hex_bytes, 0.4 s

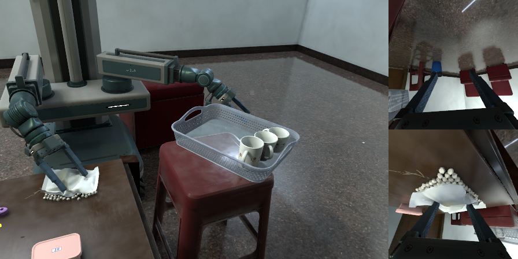R -322 558 648, 65 68 -35, 47 0 88, 67. L 252 540 1081, 77 60 -21, 26 0 96, 80. Camera 584, 3 50 87, 100 -6 0

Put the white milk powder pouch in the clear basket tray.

8008008008008008005FB800800800800800800000
